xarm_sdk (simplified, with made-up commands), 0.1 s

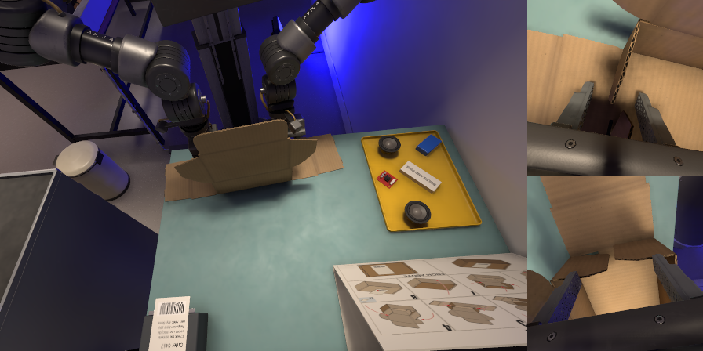R 504 -159 935, -1 0 -100, -99 15 1, 88. L 548 53 880, 42 -6 -91, -15 -99 -1, 52. Base. Camera 944 -91 1522, -49 8 -87, 31 95 -9
right.set_servo_cartesian([503.9, -158.8, 935.4, 179.5, 0.0, -98.6])
right.set_gripper_position(682)
left.set_servo_cartesian([548.0, 52.7, 879.8, -179.6, -24.9, -8.7])
left.set_gripper_position(403)
base.move(0.0, 0.0, 0.0)

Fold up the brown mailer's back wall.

right.set_servo_cartesian([503.8, -159.0, 928.1, 179.3, 0.1, -98.6])
left.set_servo_cartesian([548.5, 51.9, 878.8, -179.7, -24.9, -8.6])
